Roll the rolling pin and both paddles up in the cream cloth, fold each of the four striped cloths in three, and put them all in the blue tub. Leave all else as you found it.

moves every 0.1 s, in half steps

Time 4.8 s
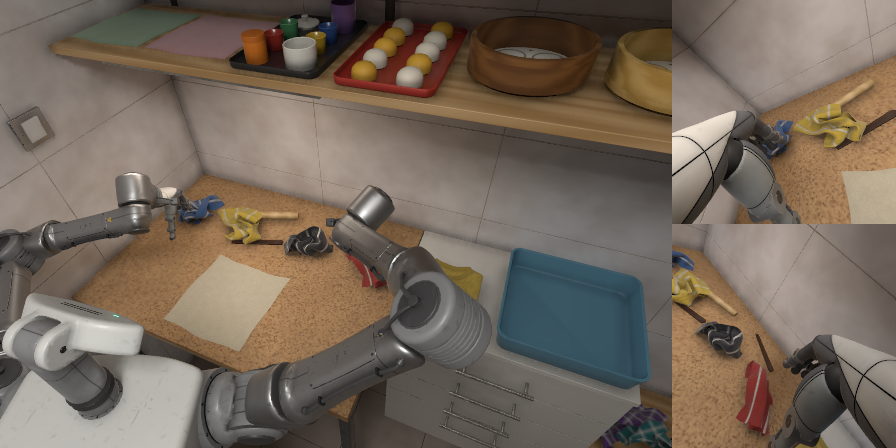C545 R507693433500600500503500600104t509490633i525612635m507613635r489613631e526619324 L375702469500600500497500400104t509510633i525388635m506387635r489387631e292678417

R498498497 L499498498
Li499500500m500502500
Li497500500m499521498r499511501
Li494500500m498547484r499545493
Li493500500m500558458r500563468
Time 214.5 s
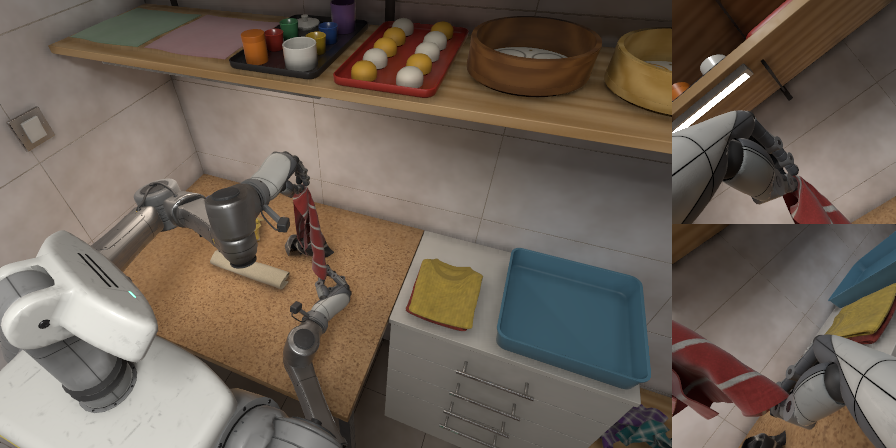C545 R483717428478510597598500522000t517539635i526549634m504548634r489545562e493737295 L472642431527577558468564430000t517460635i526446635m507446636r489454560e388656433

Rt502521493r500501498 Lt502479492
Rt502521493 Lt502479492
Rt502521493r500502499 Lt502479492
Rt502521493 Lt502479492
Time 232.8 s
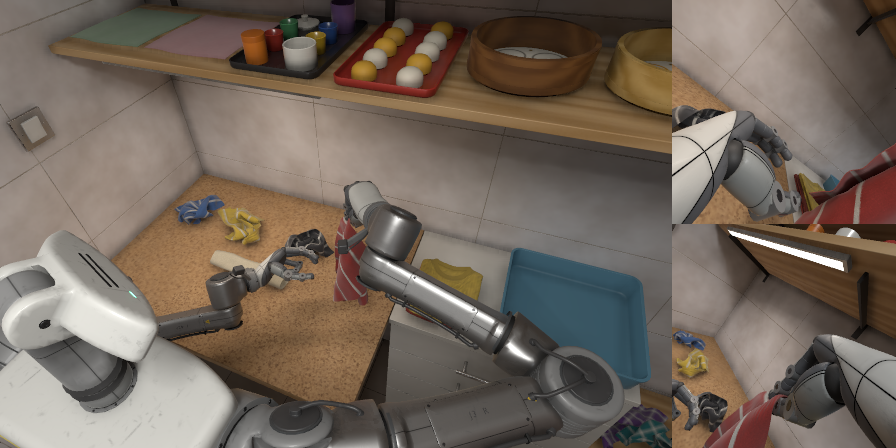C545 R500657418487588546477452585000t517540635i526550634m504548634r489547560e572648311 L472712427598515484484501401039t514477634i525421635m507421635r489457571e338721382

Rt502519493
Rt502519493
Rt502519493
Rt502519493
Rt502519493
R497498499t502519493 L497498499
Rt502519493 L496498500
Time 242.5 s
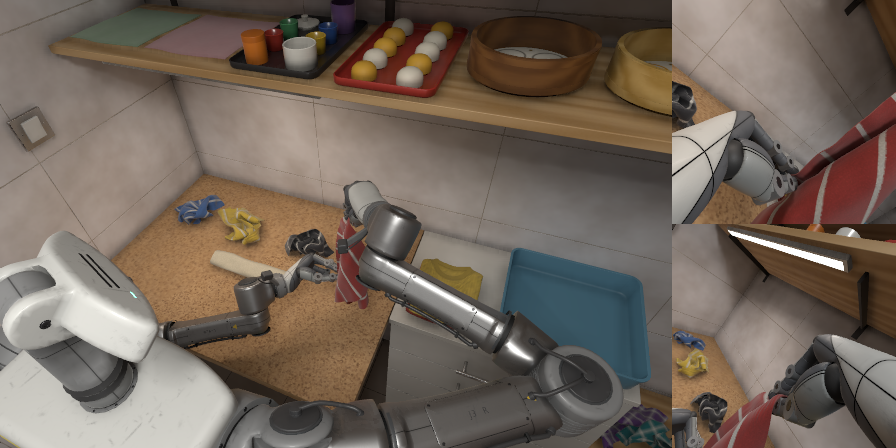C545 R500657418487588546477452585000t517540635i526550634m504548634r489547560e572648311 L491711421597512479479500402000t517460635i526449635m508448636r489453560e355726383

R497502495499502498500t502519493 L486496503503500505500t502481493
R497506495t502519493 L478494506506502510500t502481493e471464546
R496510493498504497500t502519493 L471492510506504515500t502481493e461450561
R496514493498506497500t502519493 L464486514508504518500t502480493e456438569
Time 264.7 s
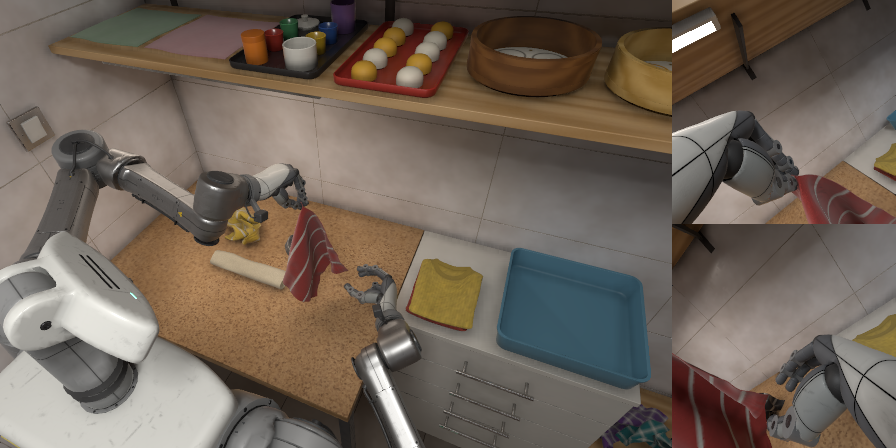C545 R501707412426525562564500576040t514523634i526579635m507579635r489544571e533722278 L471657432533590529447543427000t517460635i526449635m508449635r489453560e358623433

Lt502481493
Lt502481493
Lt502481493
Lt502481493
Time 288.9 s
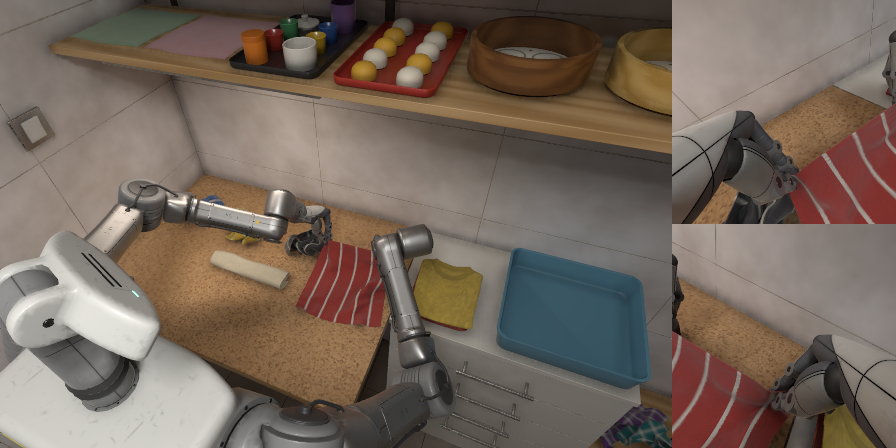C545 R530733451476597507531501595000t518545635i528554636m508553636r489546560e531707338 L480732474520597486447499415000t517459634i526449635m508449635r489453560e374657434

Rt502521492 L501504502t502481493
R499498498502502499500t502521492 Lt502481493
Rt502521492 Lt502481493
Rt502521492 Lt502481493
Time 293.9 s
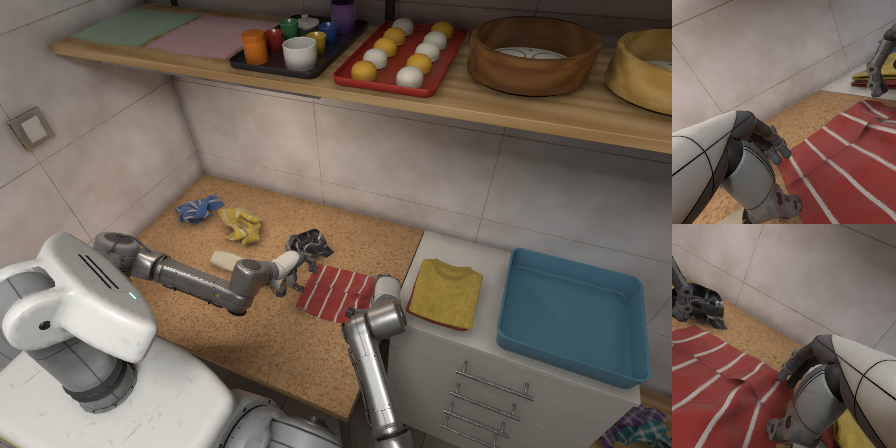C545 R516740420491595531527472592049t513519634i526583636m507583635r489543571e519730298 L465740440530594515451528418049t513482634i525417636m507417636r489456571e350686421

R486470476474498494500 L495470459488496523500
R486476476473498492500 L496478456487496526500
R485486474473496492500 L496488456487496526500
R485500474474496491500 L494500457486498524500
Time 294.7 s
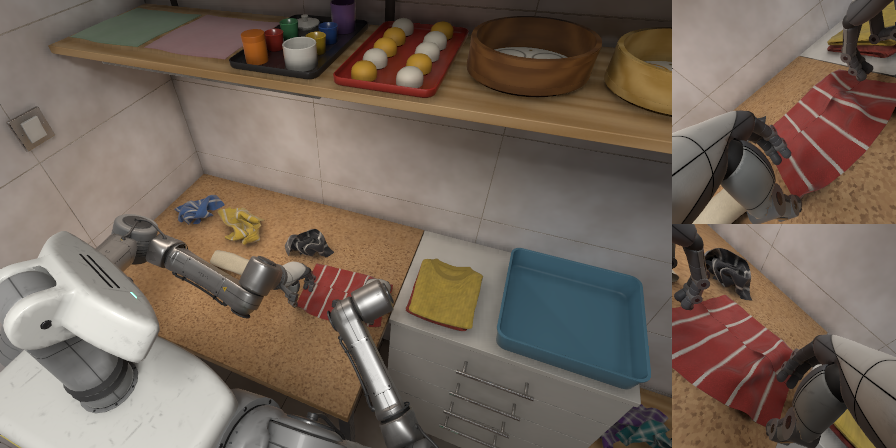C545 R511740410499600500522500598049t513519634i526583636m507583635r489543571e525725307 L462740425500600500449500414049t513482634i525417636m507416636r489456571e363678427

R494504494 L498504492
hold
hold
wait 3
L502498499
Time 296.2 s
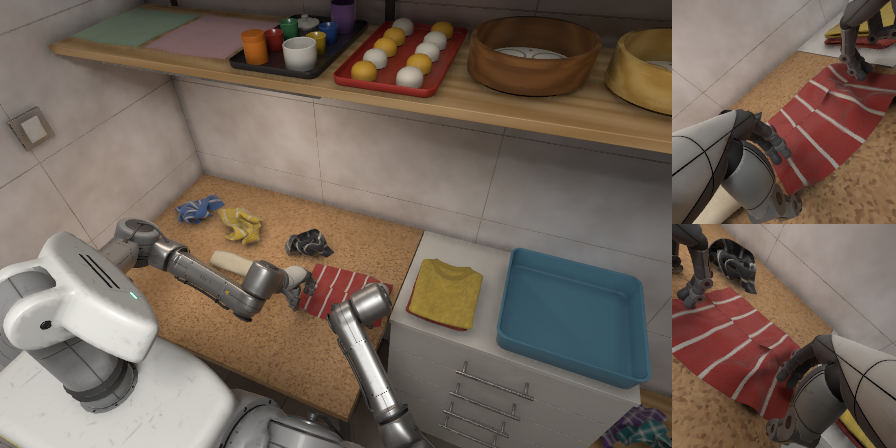C545 R511744410500600499521501598049t513519634i526583636m507583635r489543571e524725306 L462744425500600499450499414049t513482634i525417636m507416636r489456571e364680427

R497522499 L498524497
R497518499 L498518497
R499512498502500499500 L499512498
hold
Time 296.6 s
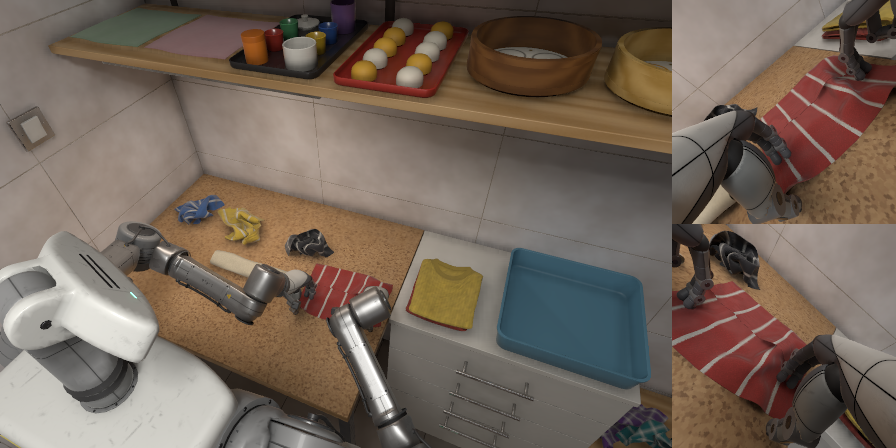C545 R511748410500600499521501598049t513519634i526583636m507583635r489543571e523726305 L462748425499600499450498414049t513482634i525417636m507416636r489456571e364683426

R499500498 L499500498
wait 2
R499500498 L499500498
R499502498 L499502498
R499502498 L499506498
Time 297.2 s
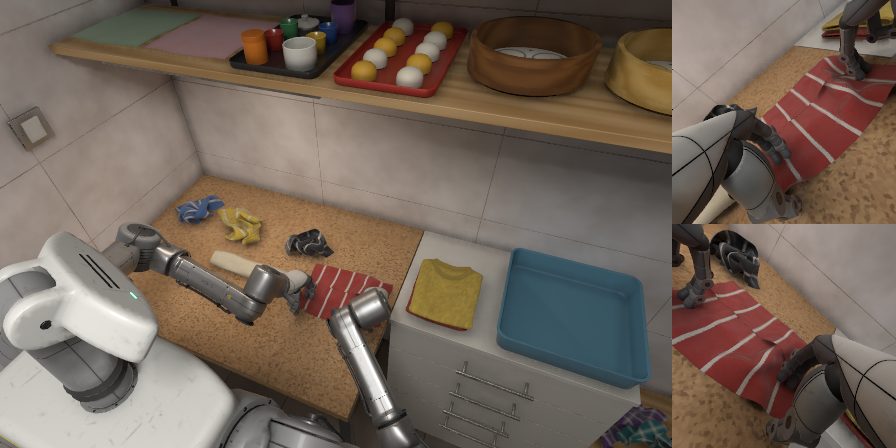C545 R511748410500600499521501598049t513519634i526583636m507583635r489543571e523726304 L462748425499600499450498414049t513482634i525417636m507417636r489456571e364683425

R499502498 L499508498
R499504498 L499510498
Li501499500
R500506500 L498508497
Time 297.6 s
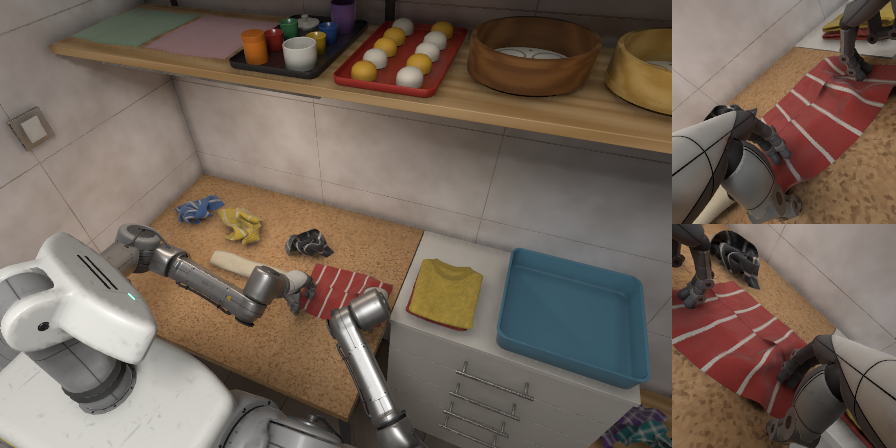C545 R510748410500600500521500598049t513519634i526583635m507584635r489543571e523726304 L462749425500600500450500414048t513482634i525418635m507417635r489456571e364684425

Ri500499500 L498506497
hold
Rm500500501
Ri500501500
hold
Rm500501501
Rt501504500i500497500m500497500 L499506498t501496500i500503500m500503500
R500504500t501505500i500495500m500495500 L501506502t501495500i500504500m500505500
R502504503t501505500 L502506503t501495500i500504500
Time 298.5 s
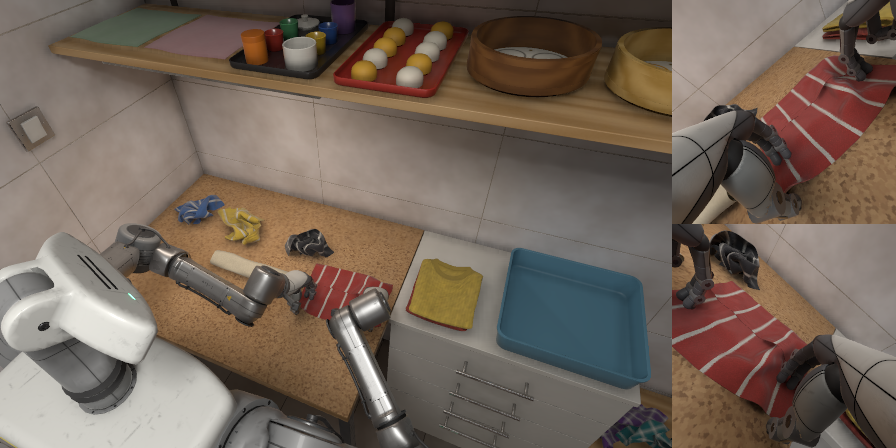C545 R511749411501600500521500598044t514521634i526581635m507581635r489543571e523727304 L462749425500600500450500414044t514479634i525419635m507419635r489456571e364684425

R502504503t501504500i500495500m500495500 L501506502t501496500i500504500m500504500
R501504502t501504500i500495500m500495500 L501506502t501496500i500504500m500504500
R501504502t501504500i500496500m500495500 L501506502m500504500
R500506504t501504500i500495500m500495500 L502506503t501496500i500503500m500504500
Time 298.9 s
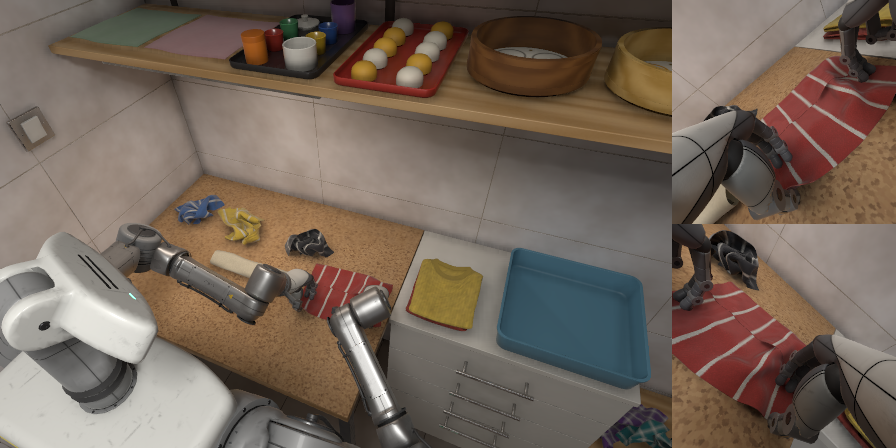C545 R511749412500600500521500598035t514525634i526577635m507577635r489543571e523726306 L463749426500600499450500414035t514475634i525423635m507423635r489456571e364683425

R500504504t501504500i500495500m500495500 L502506503t501496500i500503500m500504500
R502504503t501504500i500496500m500495500 L502506503i500503501m500504501
R502506503t501504500i500495500m500495500 L502506503t501495500m500504501
R500506504t501504500i500495500m500495500 L502506503t501495500i501503501m500504501
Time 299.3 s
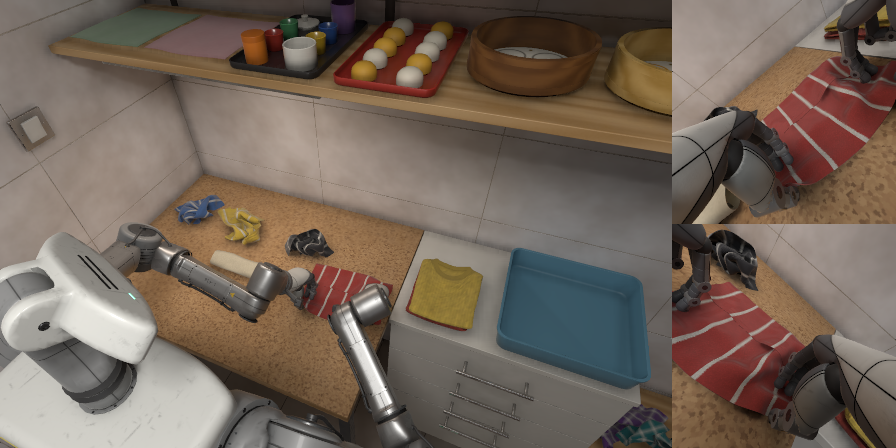C545 R511749413500600500521500598024t515530634i526571635m507570635r489543571e523726307 L464749428500600499450499414026t515471634i525429635m507429635r489456571e365683425

R499506503t501504500i500496500m500495500 L501506502t501496500i501504500m500505500
R501506502t501504500i500495500m500495500 L502506503t501496500i500504500m500505500
R501506502t501504500i500496500m500495500 L502508503t501496500i500504500m500505500
R500504504t501505500i500495500m500495500 L501506502t501496500i500503500m500505500
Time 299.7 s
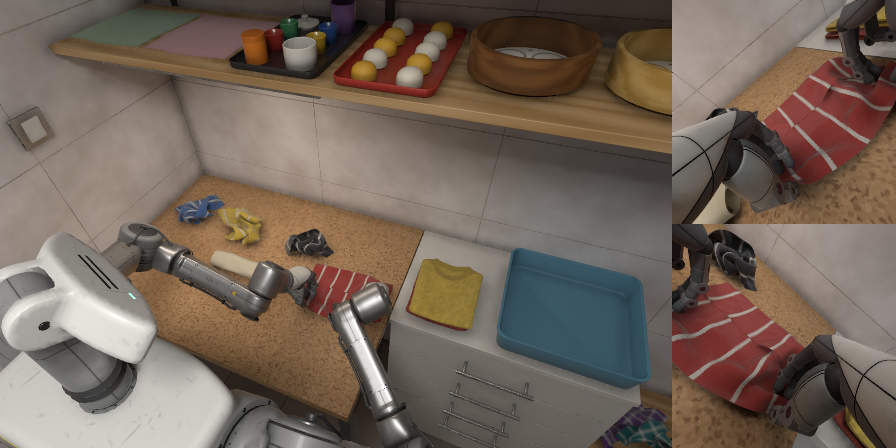C545 R511748414500600500521500598016t516534634i526566635m507566635r489543571e523726308 L464749429500600499450499414017t516467634i525434635m507434635r489456571e365683426

R500504504t501504500i500495500m500495500 L501506502t501495500i500503500m500505500
Rt501504500i500495500m500495500 L501506502t501494500i500504500m500505500
Rt501505500i500495500m500495500 Lt501494500m500505500
R499506498i500495500m500495500 Lt501492499i500504500m500505500
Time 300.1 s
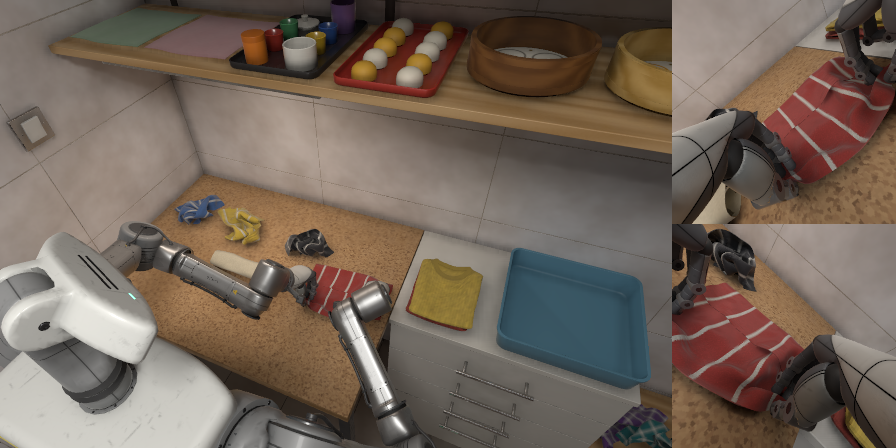C545 R512748415500600500521500598006t517539634i526561636m507561636r489543571e523725309 L465748429499600499449499414012t516466635i525438635m507438635r489456571e366682426

Rt501505500i500494500m500494500 Lt502491499i500504500m500506500
Rt501505500i500499499m500494499 Lt502490499i500504500m500506500
Rt501506500m500494500 Li500504500m500506499
Rt501507499m500498499 Lt502488498i500505500m500506499
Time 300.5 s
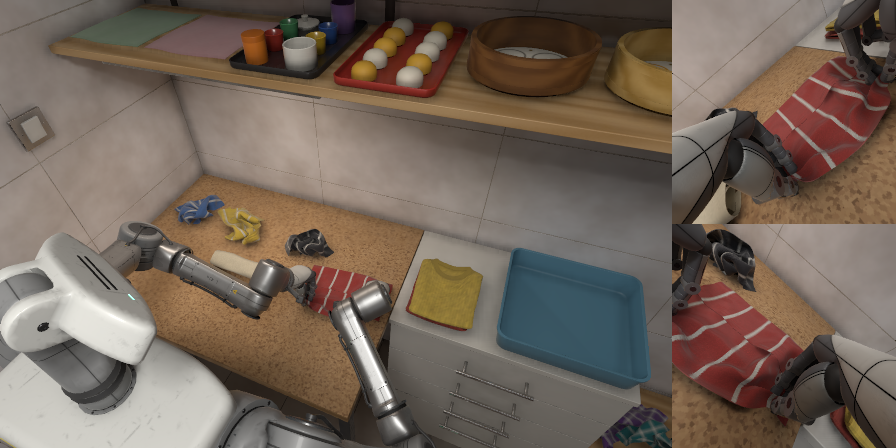C545 R512748416501600500521500598000t517542635i526559636m507556636r489543571e523725309 L465748429499600498449498414004t516464636i525443635m507445636r489456571e366682426

Rt501508497i499494499m499495498 Lt502487498i500505500
Rt502515495i498490498m499492496r500500497 Lt502487498i500505499
Rt502520492i497487497m498489495 Lt502486496i499503499m499504498
Rt502520492r500500497 Lt503479494i498506498m499508497r500500498
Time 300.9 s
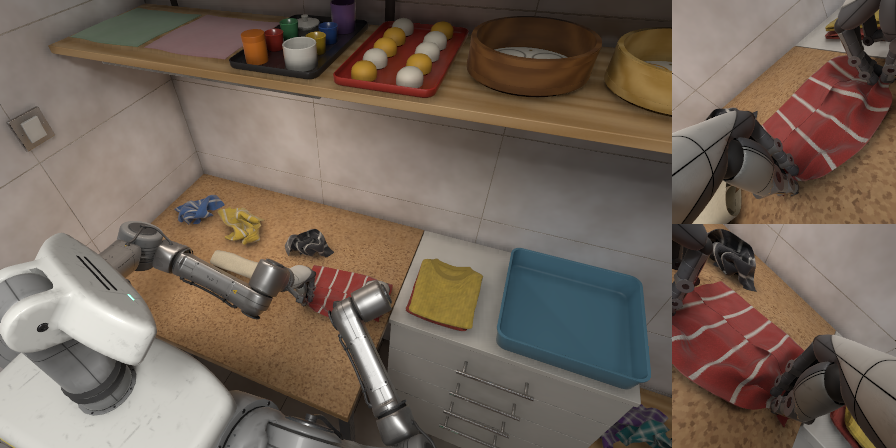C545 R512748415501600500521500598000t517542635i526556636m507555636r489543569e523725309 L465748429499600498449498414001t516463637i526446636m507446636r489456571e366682426

Rt502521492m499490495r500500497 Lt504472491i497509497m498511495r500500497
Rt502521492r500500497 Lt504471490i497510496m498511494r500500497
Rt502521492i498491496r500500497 L500508500t504471490r500500497
Rt502521492r500501497 Lt504472490r500500497
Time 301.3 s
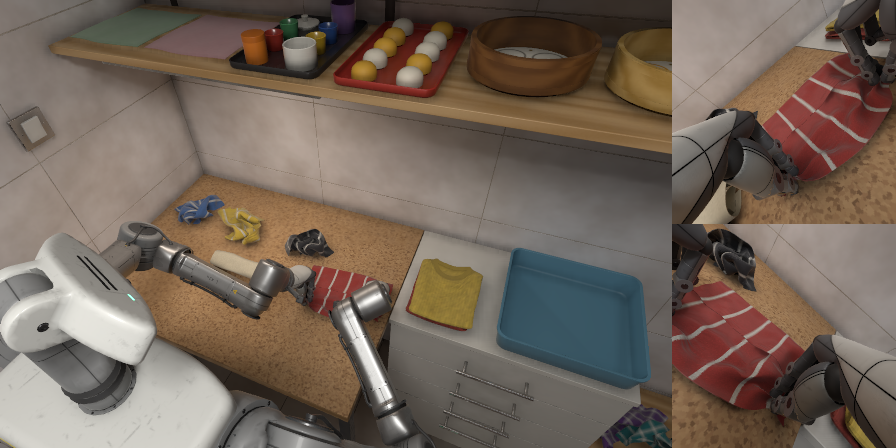C545 R512748416500600499521500598000t517542635i526555636m507553635r489543566e523725309 L465748429499600499449498414000t516463637i526447635m506448636r489456568e366682426

Rt502521492r500501497 Lt504472491r500500497
Rt502521492r500501497 Lt504472491r500499497
Rt502521492 Lt504472491r500499497
R499506498t502521492r500501498 Lt504472491r500499497
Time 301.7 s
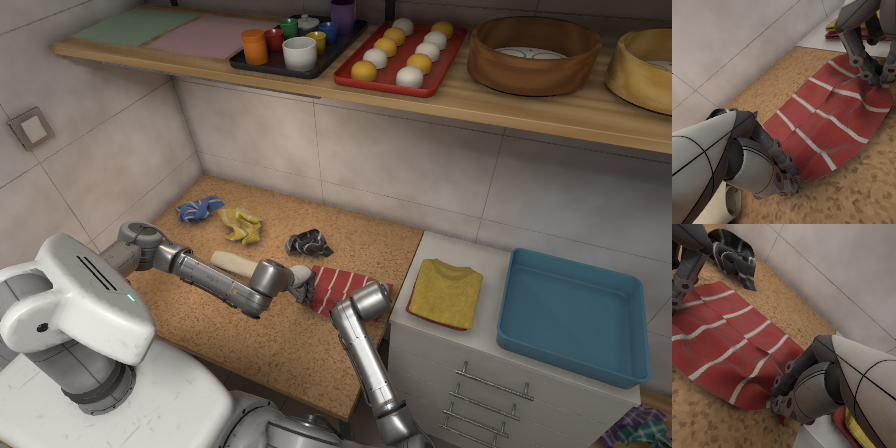C545 R512748415500600499521501598000t517542635i527555636m507553635r489545562e523725309 L465748429499600498449498414000t516463637i526446636m506448636r489456564e366682426

R499504498t502521492 L500506500t504472491r500499497
R499502498t502521492r500502499 L500502500t504472490
R499498498t502521492 L499500503t504472490r500499499
R499494498t502521492 L499496503t504472491r500499499
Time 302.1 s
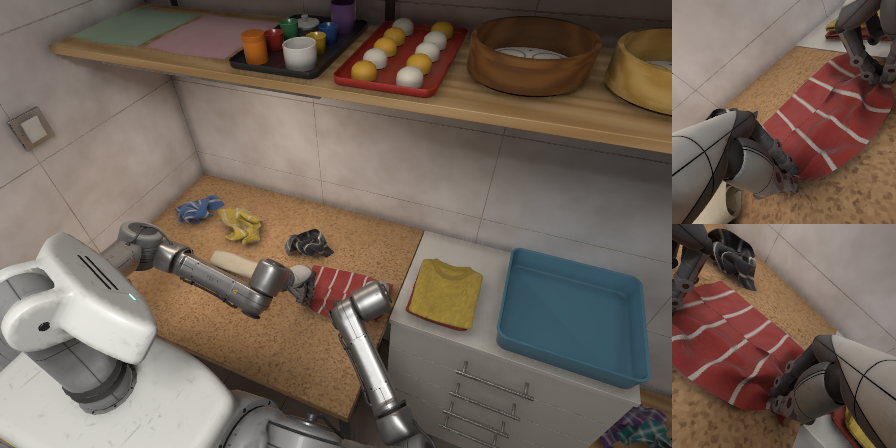C545 R512748415500600499521501598000t517542635i526555635m507554636r489547560e523725309 L465748429499600498449498414000t516462637i526446636m506448636r489454561e366682426

R499488498501500502500t502521492 L498490501t504473491
R501484497500502504500t502521492 L497484499t504473491
R501480497498502505500t502521492 L497478502498500497500t503473490
R502476496498504508500t502521492 L497476506494500494500t503473490
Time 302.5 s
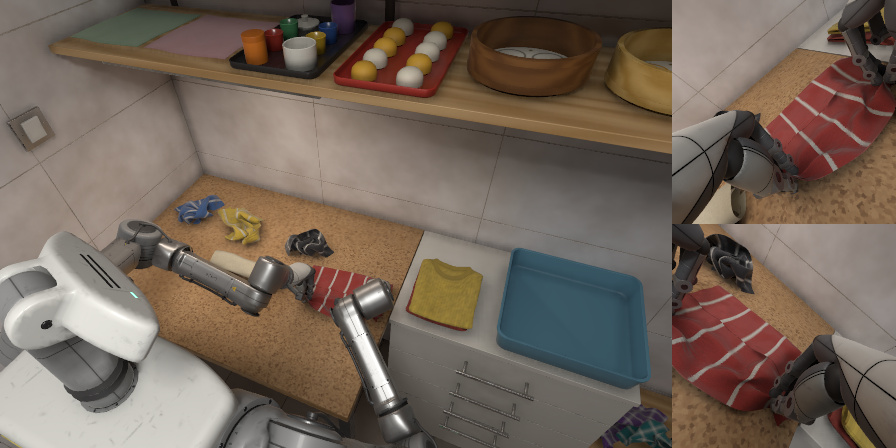C545 R512746415498600499521502598000t517542635i526555635m507554636r489547560e524725310 L465745430500600498450498414000t516462637i526446636m506447636r489454560e365681426

R502474496499504510500t502521492 L497474506492500493500t503473491
R501474497497504511500t502521492 L497472506493500492500t503473491
R503476498498504508500t502521492 L497476506494500494500t503473491
R502480499498502508500t502521492 L498482505494500494500t503473491
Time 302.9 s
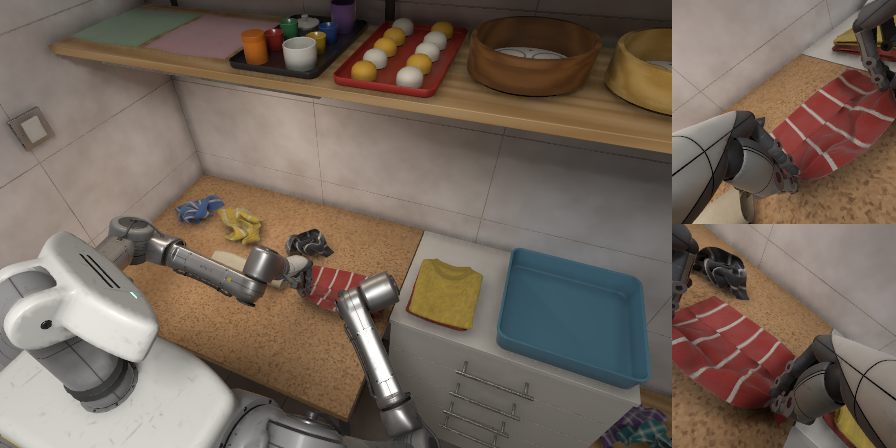C545 R512741415491600497524505597000t517542635i526555635m507554636r489547560e525724312 L464741432504600494450497414000t516462637i526446636m506447636r489454560e361678427

R501488497t502521492 L499488503t503473491
R501494497t502521492 Lt503473491
Rt502521492 Lt503473491
Rt502521492 Lt503473491
Rt502521492 Lt503473491
Rt502521492 Lt503473491
R499498498500502500500t502521492 Lt503473491
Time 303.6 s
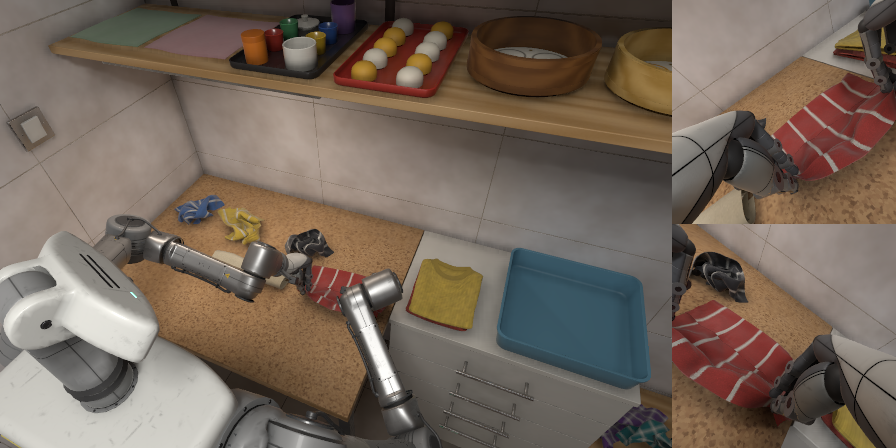C545 R512739415489599497524506597000t517542635i526555635m507554636r489547560e525723312 L464739432506599491449496414000t516462637i526446636m506447636r489454560e360677427

R501496502t502521492 L498494501497500499500t503473491
R503494505497502502500t502521492 L498488505496500500500t503473490
R506492506496502505500t502521492 L501482513493500499500t503473490e503476510
R508492509494504506500t502521492 L501480518491500500500t503473491
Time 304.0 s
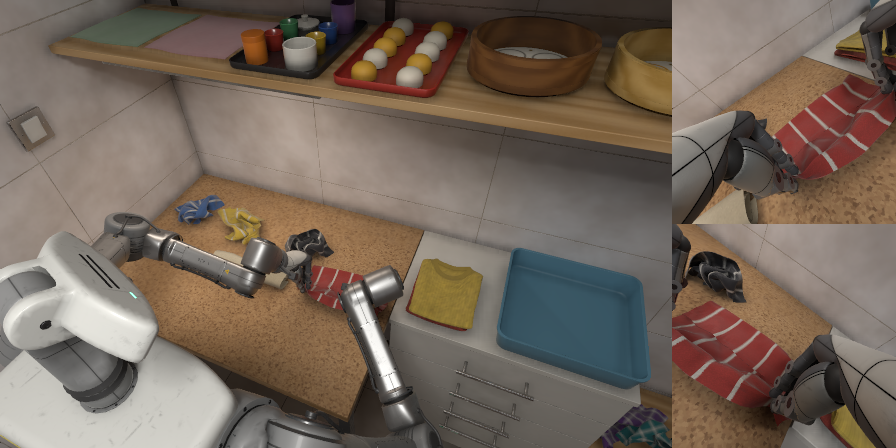C545 R513739416487599495526508596000t517542635i526555635m507554636r489547560e525723314 L464737433506599488449493414000t516462636i526446636m506447636r489454560e359675428

R510490513494504506500t502521492 L503480521489498501500t503473491
R511490515492504507500t502521492 L504480523488498502500t503473491
R511494515491504508500t502521492 L503486526486500503500t503473491
R510496517491504508500t502521492 L506490527485500502500t503473491
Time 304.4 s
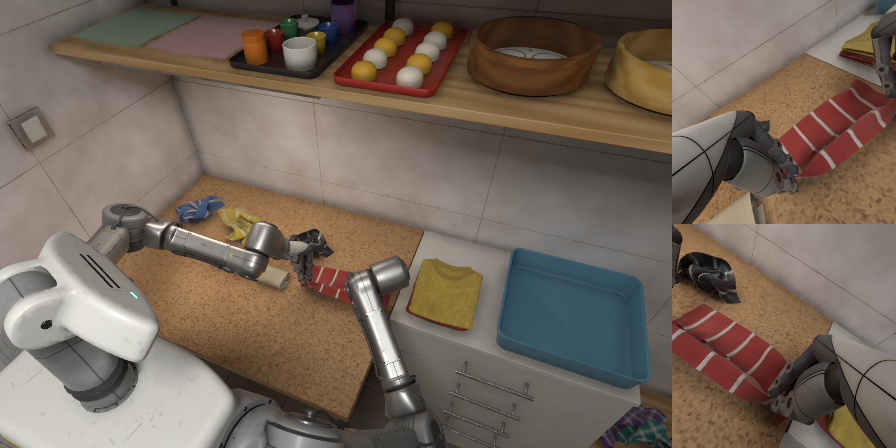C545 R515737419482598490528515595000t517542635i526555635m507554636r489547560e526720320 L465734438505598480450485415000t516462637i526446636m506447636r489454560e360670430

R508498518491504508500t502521492 L510492529487498501500t503473491
R508496518491504508500t502521492 L510494529488498502500t503473491
R510496517490504506500t502521492 L509496527488500502500t503473491
R509498516490504506500t502521492 L508496526489500501500t503473491
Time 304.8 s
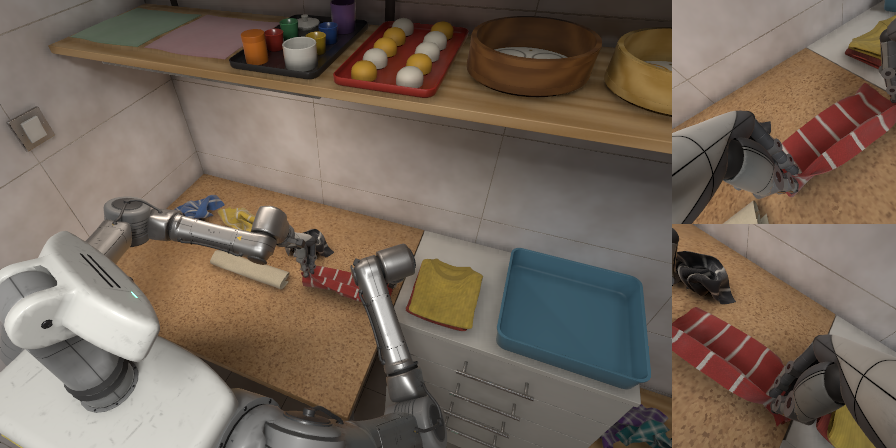C545 R517737423476596483529524593000t517542635i526555635m507554636r489547560e526717326 L467733444504595470451475416000t516461637i526446636m506447636r489454560e363667432

R505498513491502505500t502520492 L507498521492498502500t503473490
R505498509493502504500t502520492 L507498517494498501500t503473490
R503498505t502520492 L505498509496500500500t503473490
Rt502520492 Lt503473491
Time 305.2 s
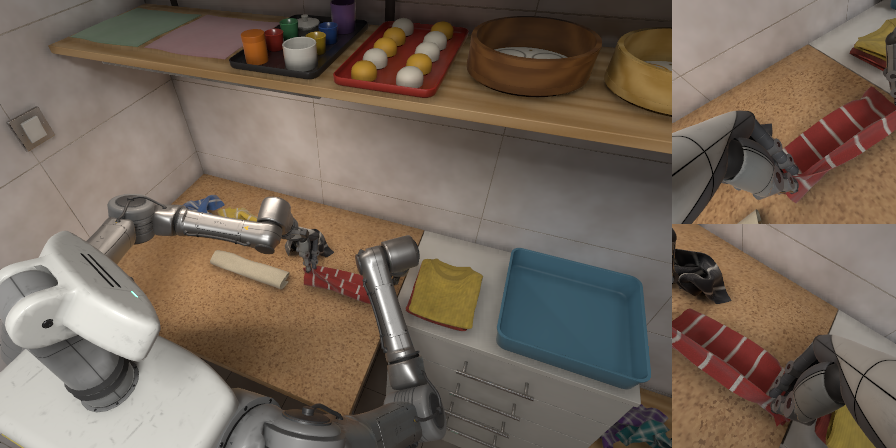C545 R518737425473594479530529591000t517542635i526555635m507554636r489547560e527715330 L469733448503593465452470418000t516461636i526446636m506447636r489454560e366665432

Rt502520492 Lt503473491
Rt502520492 Lt503473491
Rt502520493 Lt503473491
Rt502521493 Lt503473491
R500498500t502521493 L500498500t503473491
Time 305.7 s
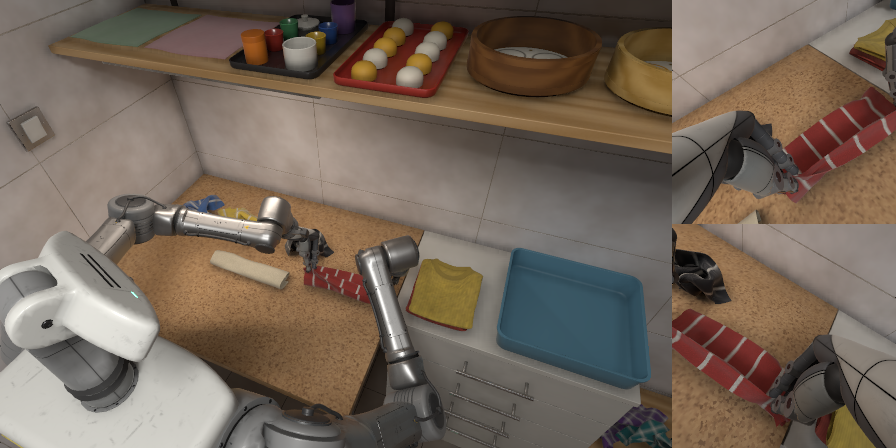C545 R518737425473594479530529591000t517542635i526555635m507554636r489547560e526715330 L469733448503593465452470418000t516461637i526446636m506447636r489454560e366665432

R502500503498500501500t502520492 L502500503501500502500t503473490e513494502
R504502507t502520493 L505504509499500503500t503473490e517494502
R507504512499500503500t502520493 L506510515t503473490e522500502
R509506516499498503500t502520493 L508514518498500501500t503473491
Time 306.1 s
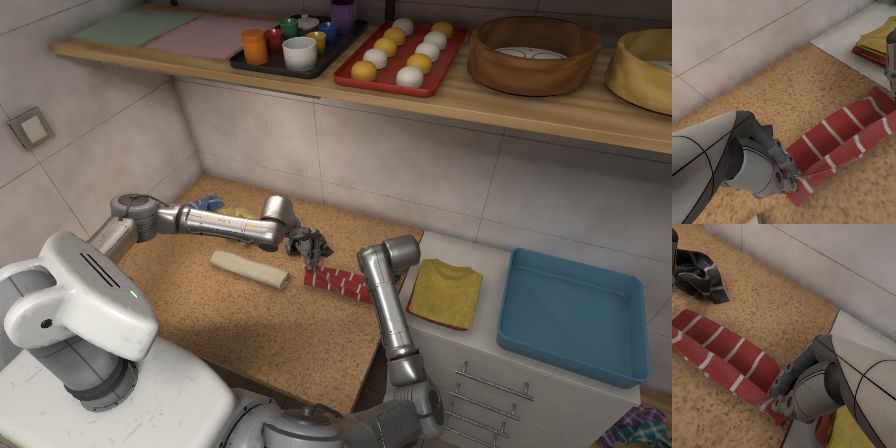C545 R519738427472593478530530591000t517543635i527555636m507554636r489547560e527714332 L469734450502593464452469418000t516461636i526446636m506447636r489454560e368665432

R507508517498498501500t502520492 L508514518t503473491
R505510513t502520492m499490495 L507514517t503473491
R504510511t502520493 L505516513500500500500t503473491
R505508509t502520493 L505518513t503473491
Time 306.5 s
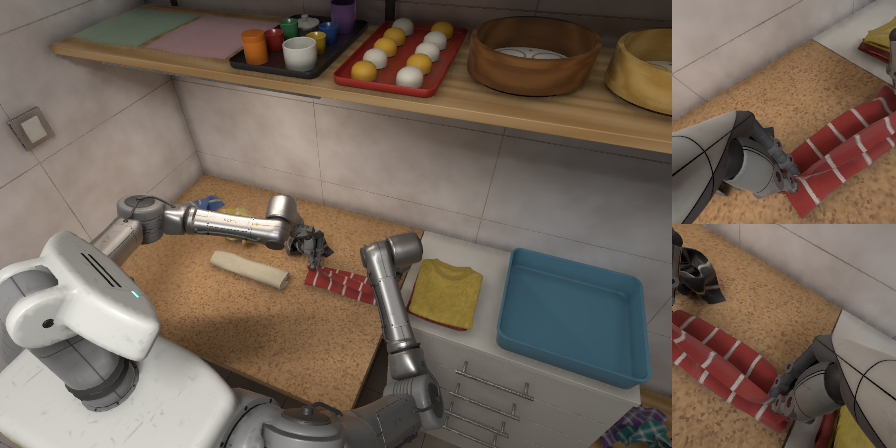C545 R520740430471593476529532590000t517543635i527555636m507554636r489547560e526712334 L471737453501593464452469418000t516461637i526446636m506447636r489454560e371666432

R505510509t502520493 L505520513t503473491
R504512507t502520492 L503520510t503473490
R503508505t502521492 L501516506t503473490
R501504502t502521492 L501510502t503473490
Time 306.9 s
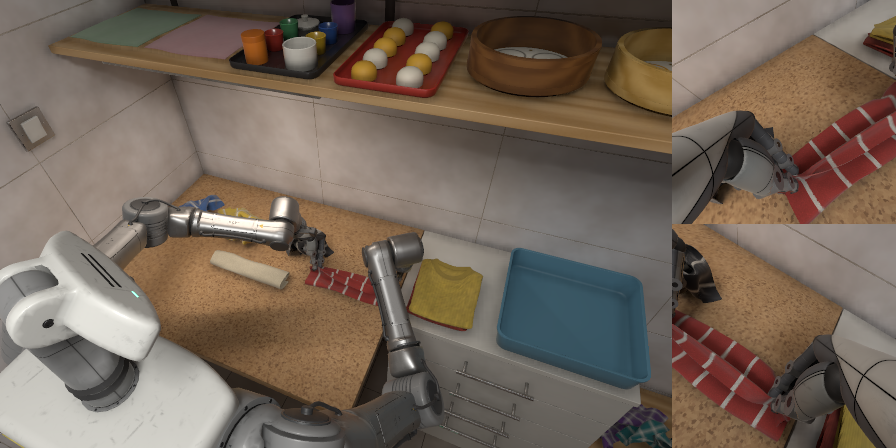C545 R521743432471593477529532590000t517543635i527555636m508554636r489547560e526712335 L472742456501593463452468418000t516461636i526446636m506447636r489454560e373668431

Rt502520493 Lt503473491
Rt502520493 Lt503473491
Rt502521493 Lt503473491
Rt502521492 Lt503473491
Rt502518493i497492497m498492495 L500498500t503476492i498508497m500508496r500500501
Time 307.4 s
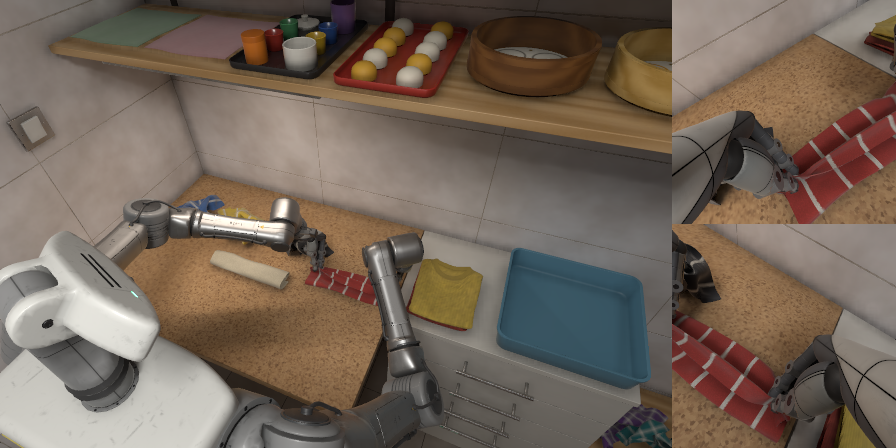C545 R521743432472593477529531591000t517543635i527555636m508554636r489547560e526712335 L472743456501593463452469418000t516461637i526446636m506447636r489454560e374669431

R500496500t500505497i499502500m499502498r500498504 L501496502t501489495i500498499m501497498r500501504
R501496502t498490498i500514500m500515499r500497507 L502494503t499505498i501486501m501484500r500501507
R502494503t497484499i500517500m500518499r500498506 L502494503t498513498i501481500m501479500r500502510
R502494503t497482500i499517500m500518500r500499506 L500494504t497516499i500482500m500482500r500502507
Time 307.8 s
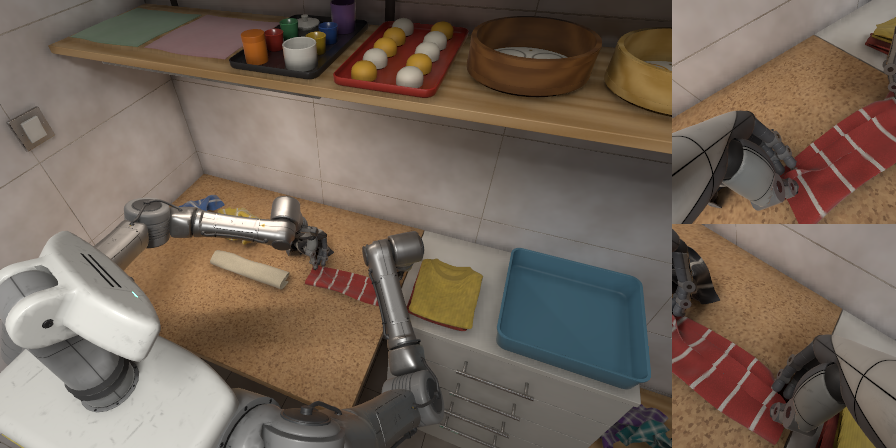C545 R522742433471593477529531591014t516536634i526566636m507567635r489544566e526712336 L473742457501593463452468418014t516464634i527434636m507433636r489455567e374668431

R502494503t498490501i499509500m500509501r500499505 L499494503t498510500i499491499m500491500r500501504
R501494502m500503500 L499494503t500503500m500498500
R501494502500502500500r500500502 L502494503
R501494502m500499500
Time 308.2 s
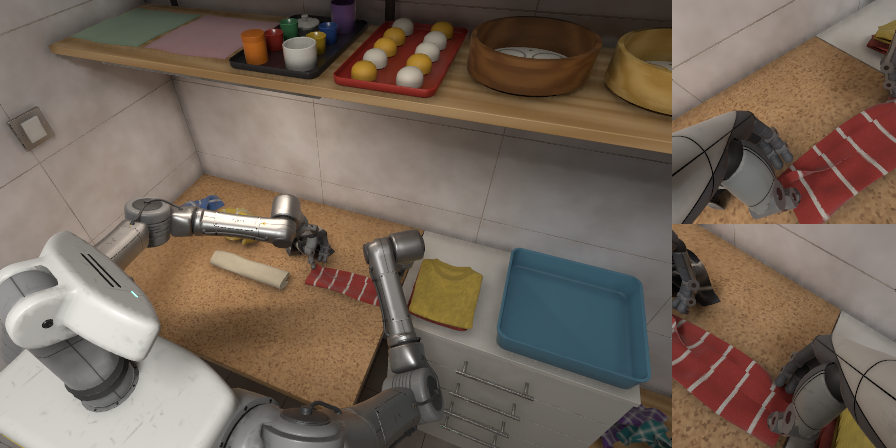C545 R522742434471593477529532590033t514526635i525575636m507575635r489543571e526711337 L473741458501593463452469418032t515474634i526425635m507425635r489456571e375668432

Ri500499500
L499498498
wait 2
R504494507502500499500 L501494506502500499500
R509490516503498498500 L504488516503500498500
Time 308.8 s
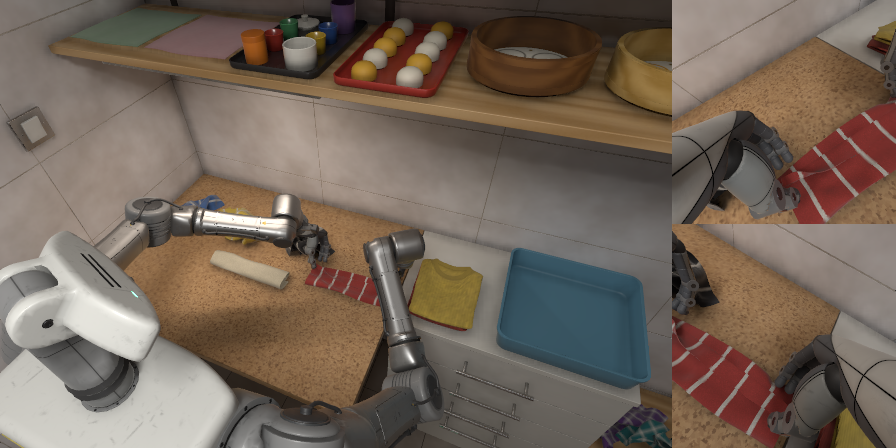C545 R522741434471593477529532590032t514526635i525574636m507575635r489543572e526710338 L473741459501593463452469418032t515474634i526425635m507425635r489456571e375668432

R511482524507498496500 L505480525507500496500
R513476523510500497500 L504474528510500494500
R511466515511500496500 L498468522510500494500
R505462504513500495500 L495464507510500494500
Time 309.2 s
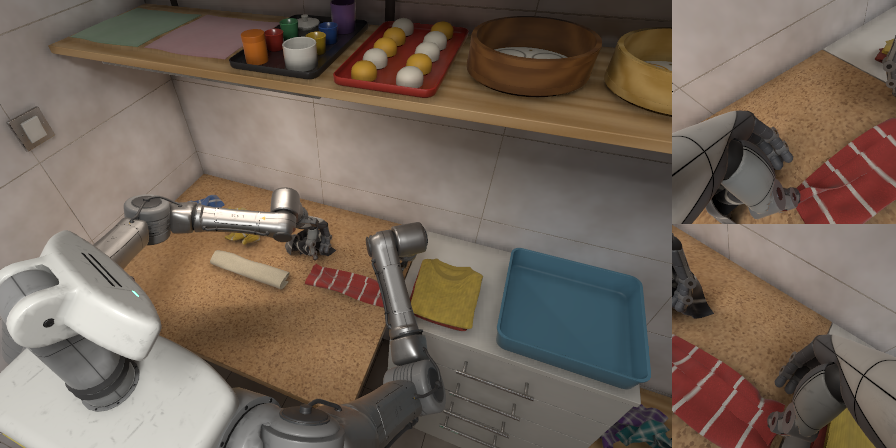C545 R525737439474595482529525592032t514526635i525574636m507575635r489543572e527708340 L475737465505595469451475416032t515474634i526425635m507425635r489456571e374666432

R502460495513500495500 L493460499512500493500e480484505
R501458493513500495500 L492456498511500491500
R501452493512500498500 L490452499509500492500
R498452492512500498500 L490454499510500494500
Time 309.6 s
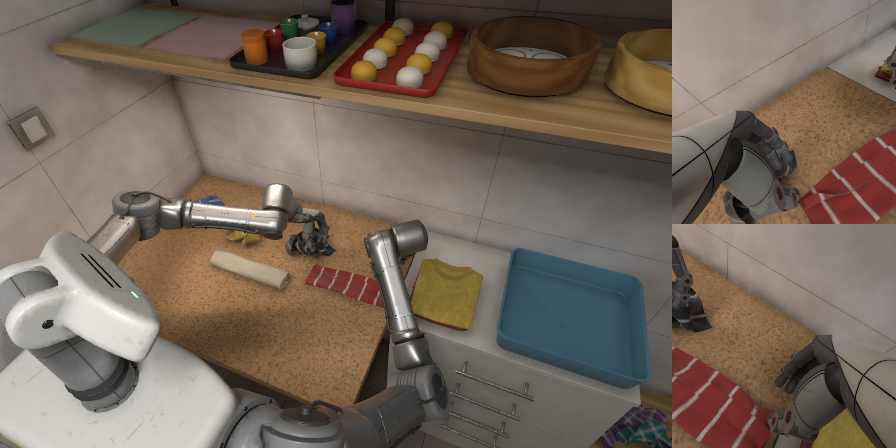C545 R526728439477597492530515594032t514526635i525574636m507575635r489543572e529709337 L473728465510597477450485415032t515474634i526425635m507425635r489456571e369663433

R498460492510500497500 L493460499509500495500
R499470494506500499500 L495470498505500497500
R501482497 L496484498
L499494498
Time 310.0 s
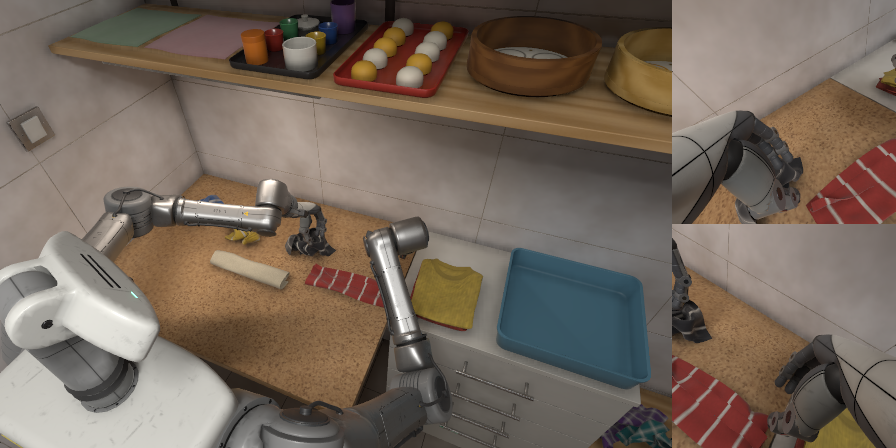C545 R526722438478597497530510595032t514526635i525574636m507575635r489543572e530709336 L472722466512597481450490414032t515474634i526425635m507425635r489456571e366661433

hold
hold
Re509492500 L498498497502500499500
Re538474490
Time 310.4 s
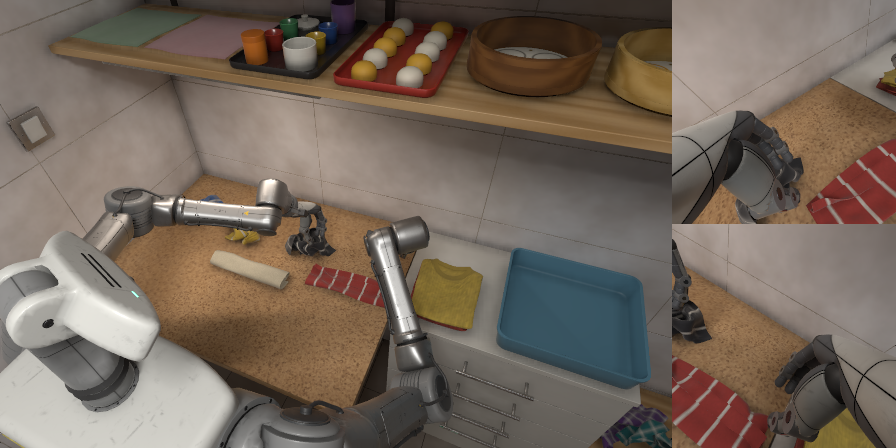C545 R526722438478597496530510595032t514526635i525574636m507575635r489543572e531708336 L472722466512598481450490414032t515474634i526425635m507425635r489456571e366661433

R499496498502500499500e568450482
R501498497e581434481
Re579424485
Re572418489
